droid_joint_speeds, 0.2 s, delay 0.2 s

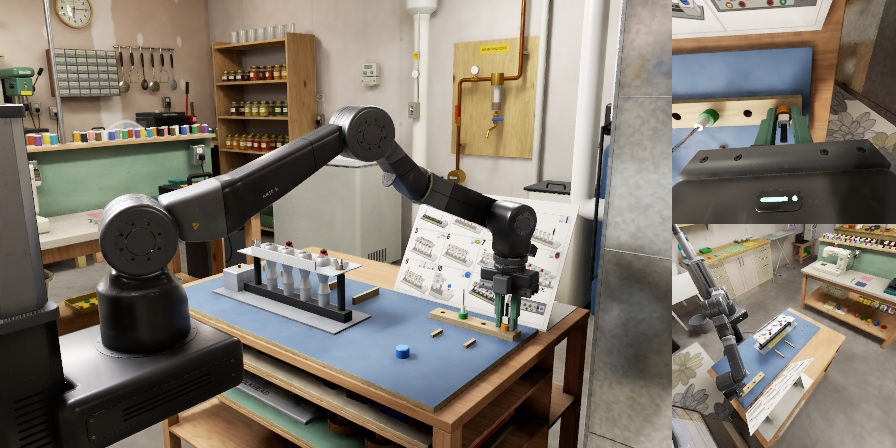R joints 23 77 36 0 67 -26, 697 -343 42, 0 0 -100, 5 -100 0, 19. Torso joints 479. Base. Camera -365 -853 524, 71 67 -22, 68 -73 -2

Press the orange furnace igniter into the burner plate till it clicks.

[-0.11, -0.33, 0.48, 0.00, -0.15, 0.11, 0.88, 0.000, 0.000, 0.000, 0.00]
